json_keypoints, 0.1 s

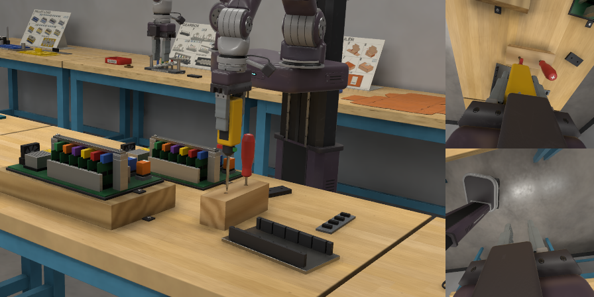R 154 -477 1131, 0 0 -100, 34 -94 0, 34. L 468 432 1097, 0 -2 -100, -93 -36 1, 46. Base. Camera 1321 1680 1415, -54 -81 -24, -83 55 4
{"right": {"points": [154.1, -477.3, 1250.9, 145.2, -452.1, 1130.9, 163.6, -502.6, 1130.9]}, "left": {"points": [467.5, 434.5, 1216.7, 436.8, 420.5, 1096.9, 498.4, 444.4, 1096.5]}, "base": [0.0, 0.0, 0.000]}

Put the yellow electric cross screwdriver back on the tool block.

{"right": {"points": [153.7, -477.5, 1250.8, 144.9, -452.3, 1130.8, 163.3, -502.8, 1130.8]}, "left": {"points": [467.3, 434.2, 1209.8, 441.4, 422.2, 1090.0, 493.7, 442.4, 1089.7]}, "base": [0.1, 0.0, 0.000]}
